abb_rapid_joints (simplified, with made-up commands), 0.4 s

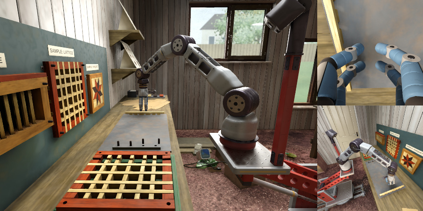R joints 44 46 75 0 59 -133, 776 -464 927, 0 1 -100, 1 100 1, 18, tips 19 -17 147, 18 17 146, -18 17 147, -18 -17 147. Torso joints 395. Camera 657 808 1245, 1 -97 -23, -100 -1 0
MoveAbsJ [43.6,46.1,75.3,0.2,59.0,-133.4], v10, fine, tool0;
g_MoveTo 18.2;
Set_thumb [18.6,-17.4,146.9];
Set_index [18.4,16.9,146.2];
Set_middle [-18.4,17.3,146.6];
Set_ring [-18.4,-17.0,146.8];
Set_torso [394.9];

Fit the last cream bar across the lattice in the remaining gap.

MoveAbsJ [47.4,53.2,61.3,0.1,65.6,-137.1], v200, fine, tool0;
g_MoveTo 18.4;
Set_thumb [18.6,-16.8,146.4];
Set_index [18.4,16.7,146.3];
Set_middle [-18.4,17.4,146.5];
Set_ring [-18.4,-17.3,146.9];
